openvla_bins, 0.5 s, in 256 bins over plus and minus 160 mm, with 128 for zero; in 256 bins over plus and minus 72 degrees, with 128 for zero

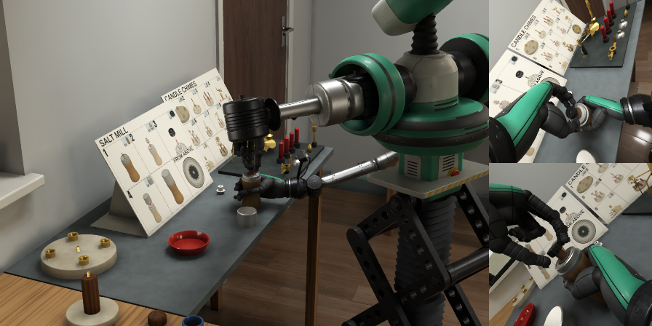R -12 83 2067, -81 31 -50, -59 -34 74, 0, tips 16 36 121, 20 59 123, 5 40 115, -12 51 120, -27 90 109. L 24 7 2060, 0 94 35, 42 32 -85, 32, tips 14 -23 124, 24 -70 125, 6 -71 125, -10 -41 63, -21 -39 57. Base. Camera 899, 0 -93 -37

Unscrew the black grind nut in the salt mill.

128 128 128 128 128 128 0 128 128 128 128 129 128 128 128 128 128 128 128 128 129 128 128 128 128 128 197 155 87 128 128 128 128 128 128 128 128 128 128 129 130 128 128 130 128 128 128
